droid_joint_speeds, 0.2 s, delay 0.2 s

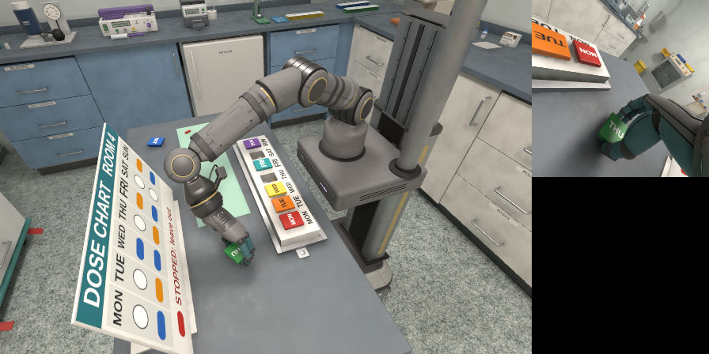R joints -27 51 -9 59 45 81 -111, 482 291 15, -1 2 -100, -50 87 2, 43, tips 13 11 104, 18 67 106, 4 67 106. Torso joints 496. Base. Camera 523 641 536, -22 -71 -67, -95 32 -2

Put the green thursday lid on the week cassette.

[-0.01, -0.05, 0.00, -0.03, -0.01, 0.06, 0.06, 0.68, 0.002, 0.021, -0.005, 0.000, -0.023, -0.003, 0.000, -0.015, -0.001, 0.000, 0.000, 0.000, 0.00]
